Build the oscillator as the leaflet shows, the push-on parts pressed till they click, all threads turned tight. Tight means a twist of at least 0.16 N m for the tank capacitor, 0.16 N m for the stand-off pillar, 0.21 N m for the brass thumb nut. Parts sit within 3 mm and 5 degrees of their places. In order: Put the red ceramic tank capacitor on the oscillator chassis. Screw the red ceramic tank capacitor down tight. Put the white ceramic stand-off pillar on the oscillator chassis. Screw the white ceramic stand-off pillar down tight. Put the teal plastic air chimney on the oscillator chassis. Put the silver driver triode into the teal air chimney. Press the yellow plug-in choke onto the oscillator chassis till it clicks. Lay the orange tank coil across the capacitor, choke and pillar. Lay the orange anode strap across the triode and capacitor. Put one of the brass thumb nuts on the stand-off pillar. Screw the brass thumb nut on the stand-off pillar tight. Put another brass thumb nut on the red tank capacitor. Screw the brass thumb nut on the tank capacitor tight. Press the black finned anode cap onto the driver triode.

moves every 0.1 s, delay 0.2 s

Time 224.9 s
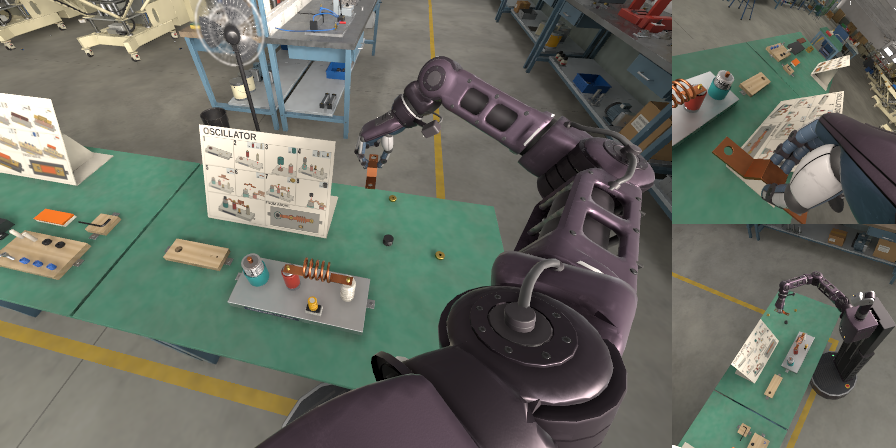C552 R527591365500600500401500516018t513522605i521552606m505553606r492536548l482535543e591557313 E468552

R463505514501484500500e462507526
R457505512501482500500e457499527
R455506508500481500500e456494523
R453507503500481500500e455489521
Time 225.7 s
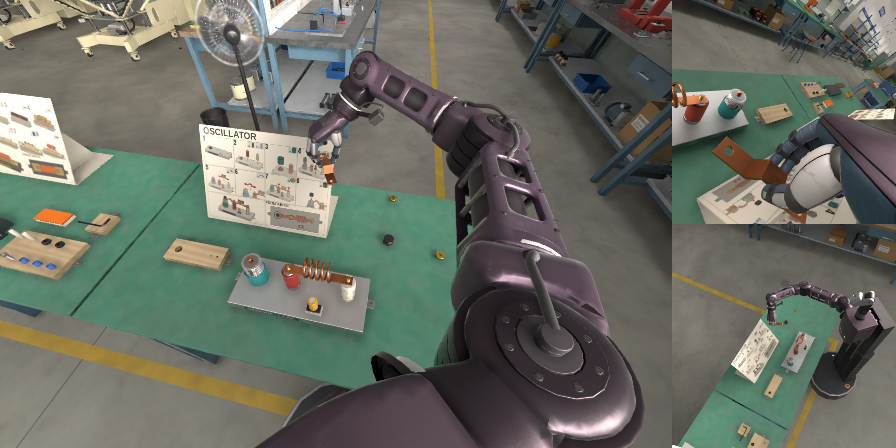C552 R497596372500600500404500471018t513522605i521552606m505553606r492536548l482535543e560557331 E468552

R459513481500481500500e460493503
R462514476500481501500e462495503
R465515473500481501500e465501501
R468517469500480500500e471508497
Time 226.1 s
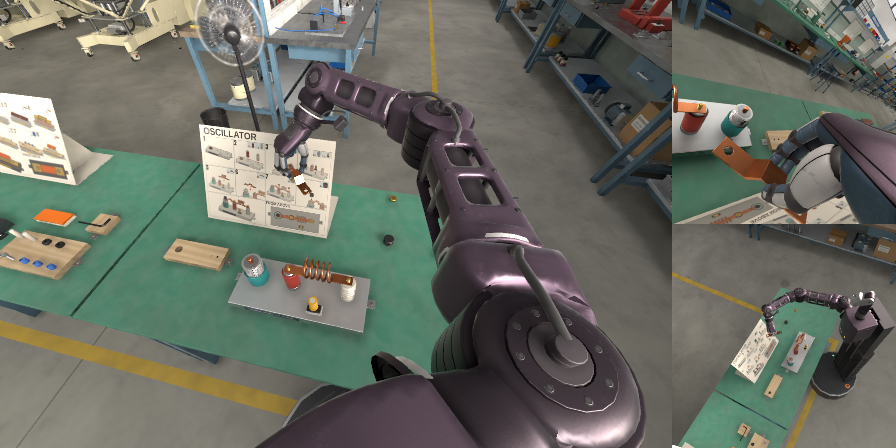C552 R479601367499600499416499446018t513522605i521552606m505553606r492536548l482535543e542554334 E468552

R472519466500481500500e476510497
R478521462500481501500e483506498
R484522460500481501500e486505499
R491523459500480500500e491508498
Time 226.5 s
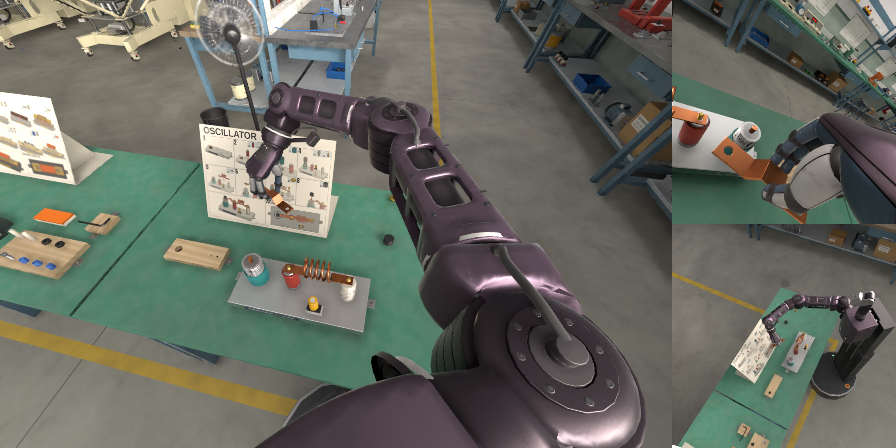C552 R466608355499600498435498424018t513522605i521552606m505553606r492536548l482535543e529556333 E468552

R496523459499481500500e495510498
R502523461499481500500
R507521464499482500500e502506499
R508517470500486500500e502501500
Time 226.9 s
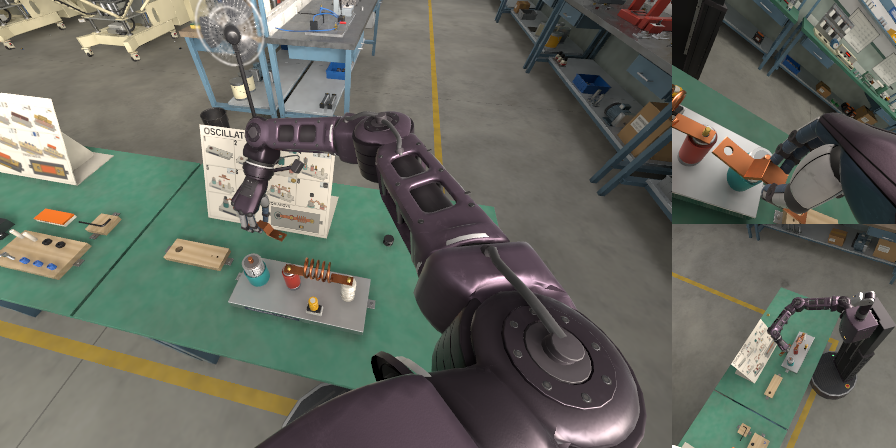C552 R462619339499600498458498409018t513522605i521552606m505553606r492536548l482535543e525559333 E468552

R508513477500489500500e502498500
R505506487t502510497
hold
hold
